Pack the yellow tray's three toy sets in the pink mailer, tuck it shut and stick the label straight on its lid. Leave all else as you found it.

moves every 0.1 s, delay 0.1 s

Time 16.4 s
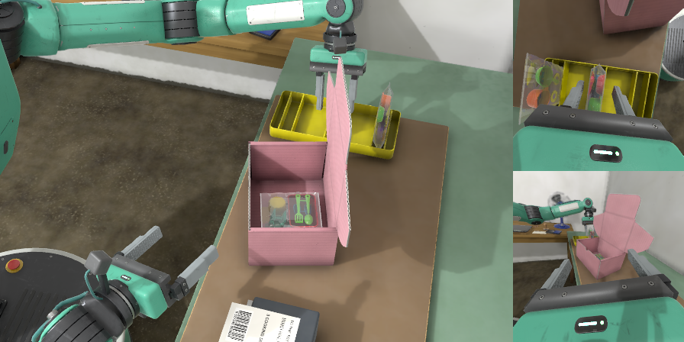C547 R472701401561508579577467444110e378765340 L542735511499590457405512528055e458712563

L499498500500500500464
hold
hold
hold
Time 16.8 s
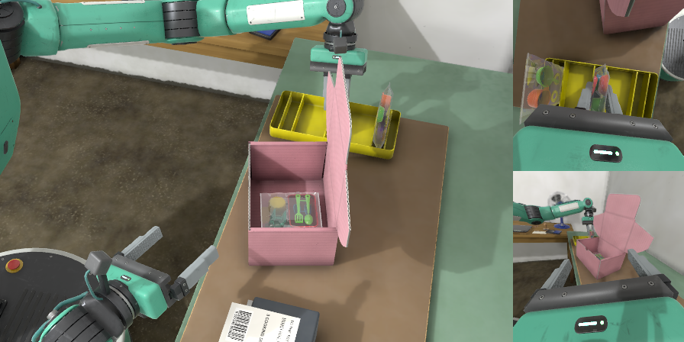C547 R472701401561508579577467444110e378765340 L542735511498590457405512528024e458712563

hold
L499499499500500500494
hold
hold
hold
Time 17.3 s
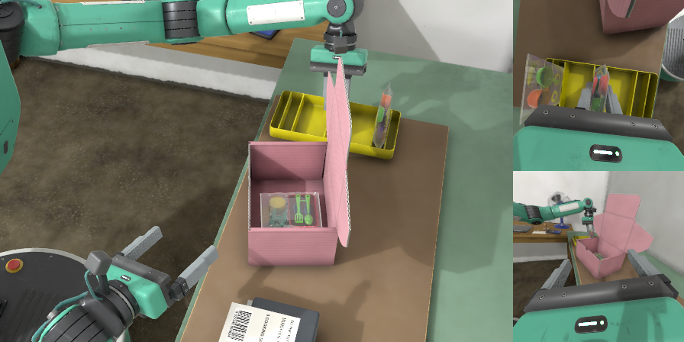C547 R472701401561508579577467444110e378765340 L542735511498590457405512528024e458712562

hold
hold
L498499501
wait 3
L497483500
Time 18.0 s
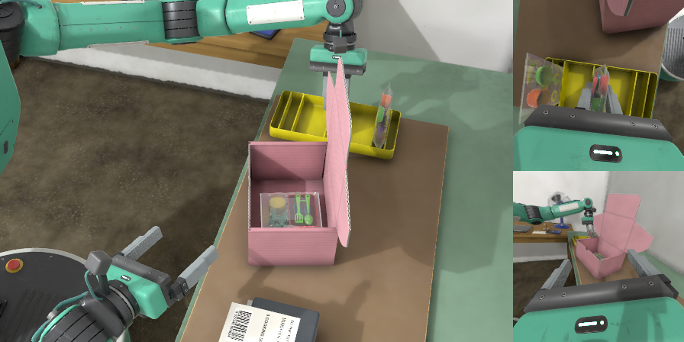C547 R472701401561508579577467444110e378765340 L542735511498590457405512528024e458712563

L495466500500499499500
L492456500500498498500
L489455499500498497500
L481459499499497496500
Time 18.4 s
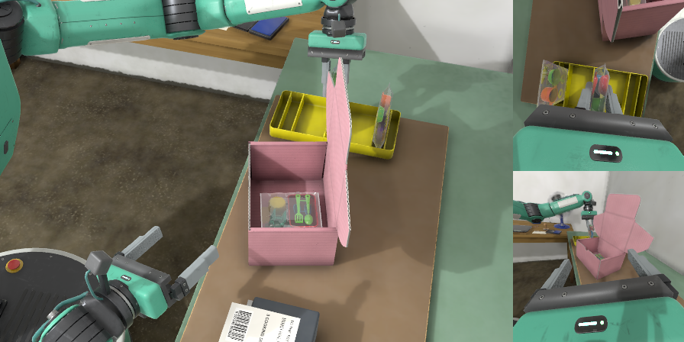C547 R472701401561508579577467444110e378765340 L540723511500590456404513526024e458708564

L472465498499496495500
L465473496499496495500
L463479492499496496500
L469486483500496496500e491503512
